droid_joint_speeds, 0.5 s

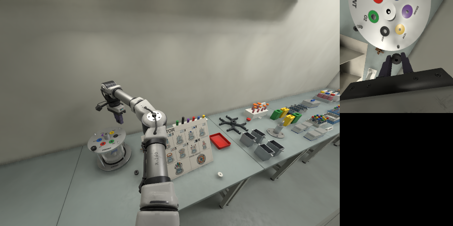R joints 20 98 -86 52 -85 98 -95, 903 76 248, -1 1 -100, 79 62 0, 25. Torso joints 688. Base. Camera 254 -30 698, 78 -28 -56, -34 -94 0

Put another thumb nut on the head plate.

[-0.01, 0.00, 0.00, -0.02, 0.00, 0.00, -0.01, 1.00, 0.000, 0.020, 0.017, -0.014]
